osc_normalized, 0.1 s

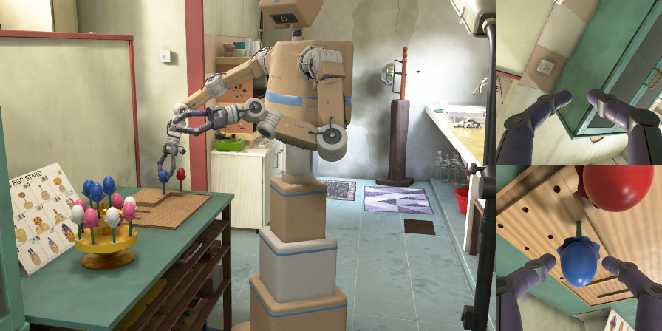R 482 -452 122, 31 16 -94, -47 88 0, 50, tips 0 -34 146, 0 33 147. L 518 328 467, 99 4 -14, -10 85 -52, 16, tips 0 16 146, 0 -16 147. Base. Camera 736 1832 691, -27 -94 -23, -96 28 -1

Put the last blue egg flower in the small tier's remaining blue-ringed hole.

[0.000, 0.000, 0.000, 0.000, 0.000, 0.000, 0.51, 0.000, 0.037, 0.000, 0.000, -0.038, 0.000, 0.000, 0.000, 0.000, 0.000, 0.000, 0.000, 0.75, 0.000, 0.000, 0.000, 0.000, 0.000, 0.000, 0.000, 0.000, 0.000]
